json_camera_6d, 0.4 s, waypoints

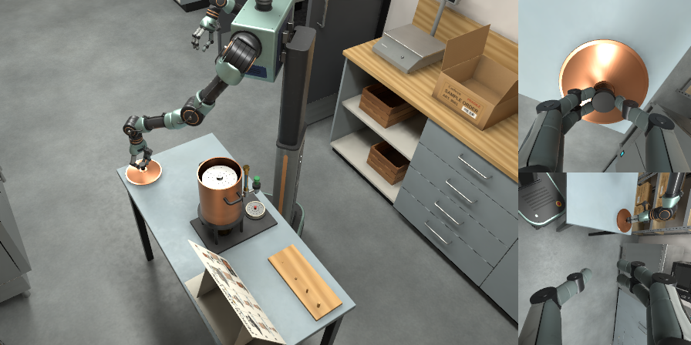R -284 -607 2148, -39 88 28, -60 -1 -80, 35, tips 0 -27 145, 12 25 147, -12 25 147. L -554 -40 2098, -3 69 73, -56 59 -58, 26, tips 0 22 145, 12 -21 146, -12 -21 146. Base. Camera 2363, 3 -69 -73
{"right": {"position": [-0.284, -0.607, 2.148], "rotation": [0.702, 0.478, -0.529, -0.598, -0.009, -0.802], "gripper": 0.035, "thumb": [0.000, -0.027, 0.145], "index": [0.012, 0.025, 0.147], "middle": [-0.012, 0.025, 0.147]}, "left": {"position": [-0.554, -0.040, 2.098], "rotation": [0.827, 0.425, -0.367, -0.561, 0.589, -0.582], "gripper": 0.026, "thumb": [0.000, 0.022, 0.145], "index": [0.012, -0.021, 0.146], "middle": [-0.012, -0.021, 0.146]}, "base": [0.000, 0.000, 0.000]}

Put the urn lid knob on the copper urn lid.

{"right": {"position": [-0.284, -0.607, 2.148], "rotation": [0.702, 0.478, -0.529, -0.597, -0.010, -0.802], "gripper": 0.035, "thumb": [0.000, -0.027, 0.145], "index": [0.012, 0.026, 0.146], "middle": [-0.012, 0.026, 0.146]}, "left": {"position": [-0.554, -0.040, 2.098], "rotation": [0.276, 0.703, -0.655, -0.961, 0.179, -0.213], "gripper": 0.029, "thumb": [0.000, 0.024, 0.146], "index": [0.012, -0.023, 0.147], "middle": [-0.012, -0.024, 0.146]}, "base": [0.000, 0.000, 0.000]}
